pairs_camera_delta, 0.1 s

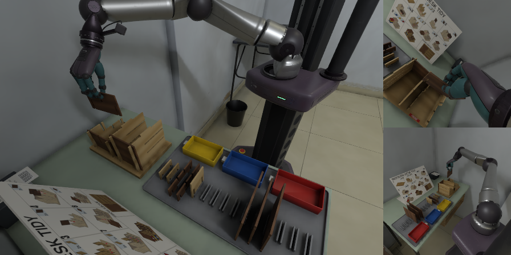R -292 -109 604, 8 73 68, -35 66 -66, 0, tips 15 40 124, 21 56 125, 4 55 124, -10 40 66, -21 39 60. Base. Camera 558, -5 -75 -66

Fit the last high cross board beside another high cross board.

position x=-25 y=+20 z=+40 rotation rx=+0.4 ry=+4.9 rz=+4.5 grip=-1 thumb thumb_x=+1 thumb_y=+13 thumb_z=-5 index index_x=+0 index_y=-6 index_z=-2 middle middle_x=+0 middle_y=-6 middle_z=-3 ring ring_x=+0 ring_y=+0 ring_z=+0 little little_x=-1 little_y=+0 little_z=+0 | base forward=+0 left=+0 turn_left=+0.0
